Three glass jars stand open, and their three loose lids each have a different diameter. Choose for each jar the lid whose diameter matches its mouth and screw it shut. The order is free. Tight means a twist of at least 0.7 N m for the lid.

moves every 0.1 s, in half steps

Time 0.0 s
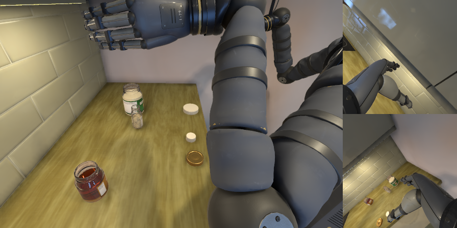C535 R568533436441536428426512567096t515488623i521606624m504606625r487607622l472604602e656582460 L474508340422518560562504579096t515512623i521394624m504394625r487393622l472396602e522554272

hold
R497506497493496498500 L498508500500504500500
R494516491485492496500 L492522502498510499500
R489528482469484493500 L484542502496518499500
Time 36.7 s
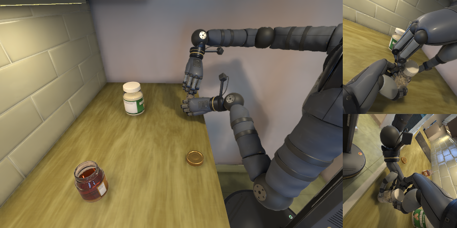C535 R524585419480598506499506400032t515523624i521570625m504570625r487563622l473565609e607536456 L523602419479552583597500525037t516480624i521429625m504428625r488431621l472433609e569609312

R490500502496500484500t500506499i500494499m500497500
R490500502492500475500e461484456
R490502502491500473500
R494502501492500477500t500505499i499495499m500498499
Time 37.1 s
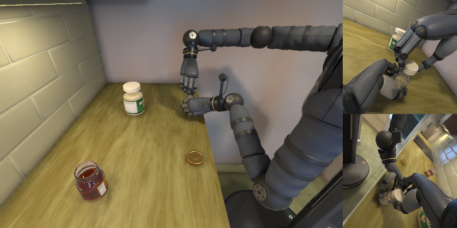C535 R522585420497600501500501400033t515522624i521570626m504570626r487563622l473565609e599534448 L523602419479552583597500525037t516480624i521429625m504428625r488431621l472433609e569609312

R500504500t500504499i499496499
R502504500t500503499
R502504501t500504500
R502504501t500508499i500495499
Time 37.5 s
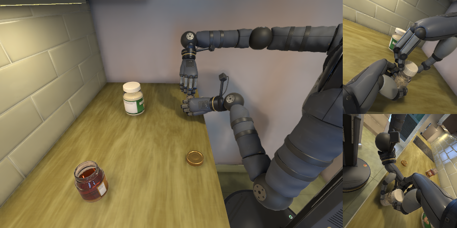C535 R523586420500600500500500400034t515521624i521570625m504569625r487563622l473565609e597535445 L523602419478552583597500525037t516480624i521429625m504428625r488431621l472433609e569609312

Rt501513498i500493499m500497499
hold
Rt501510498i499494499
Rt500507499m501498499
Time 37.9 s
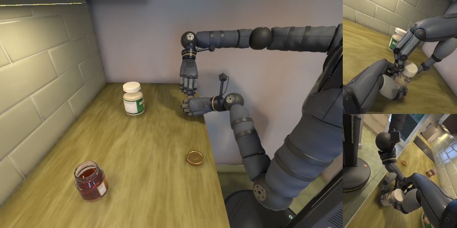C535 R523586420500600500500500400032t515522624i521570626m504569625r487563622l473565609e597535445 L523602419479552583597500525037t516480624i521429625m504428625r488431621l472433609e569609312

R500502498t500504499i499495499
R500508498i500496499
R500510500t500503500m500499500
R500510500t501506499m500499500
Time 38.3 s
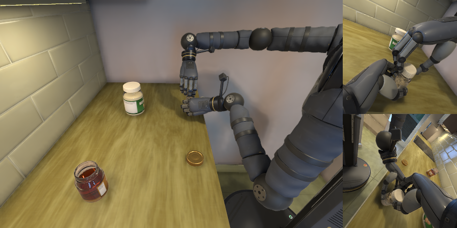C535 R523588419500600500500500400034t515521625i521569625m504569625r487563622l473565609e597536445 L523602419479552583597500525037t516480624i521429625m504428625r488431621l472433609e569609312

R498506500502518500500t501510499i500495499m500498500 Lt500483497i500509499m501506499
R498504500502556500500 Lt501473493i500514497m501509498r500502500
R500504502500584500500e569498582 Lt502469491i499516496m500510497r500503500
R503504503498594500500t501508498 Lt501472492m500510497
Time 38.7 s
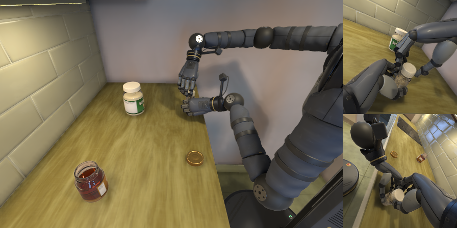C535 R523588419500600501458501409033t515522625i522570625m504570626r487563622l473565609e605536455 L523602419479552583597500525035t516479624i521429626m504428626r488431621l472433609e570609312

R500504502498592500500t500506499e555456557 Lt501475493i499514496m500509497
R498504499498584500500t500504499i499496499 Lt501478495i500512497m500509498l500501500
R498504499500574500500 Lt501481496i500511498m500508498r500502500
R500504500500566500500e509432504 Lt500484497i500509498m500507499
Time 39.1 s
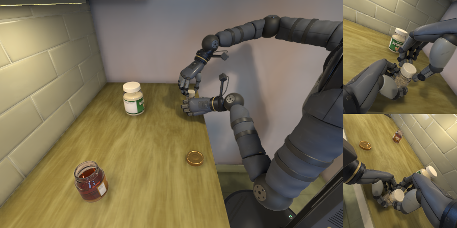C535 R522588419500600501415501448033t515521624i521569625m504569625r487563622l473565609e613525463 L523602419478552583597500525036t516479624i521429626m504428626r488432622l472434609e569609312

R500504502500564502500t501507499 Lt500486497i499508498
R500504500500564500500t501511498i500495499e498458492 Lt500488498i499507499m500506499
R501504498500564500500t501512498i500494499m500498499e495498495 Lt500490499i499506499m500505499r500501500
R500504500500564500500e494530499 Li500505499
